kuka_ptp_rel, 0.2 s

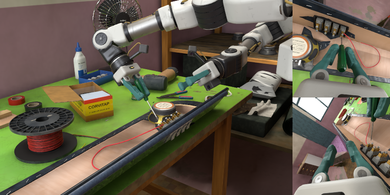R joints 18 116 73 105 -29 -15 -53, 353 276 169, 21 97 -13, 78 -25 -58, 22. L joints -4 92 -62 39 -136 -109 -29, 469 328 131, -71 2 -71, -3 100 6, 11. Torso joints 733. Camera -52 956 423, 59 -73 -35, -78 -62 -3

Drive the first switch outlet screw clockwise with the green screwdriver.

L: PTP_REL {A1 -0.63, A2 -0.35, A3 -0.10, A4 1.46, A5 -0.03, A6 0.52, A7 -0.25}
L: GRIP(0.0)
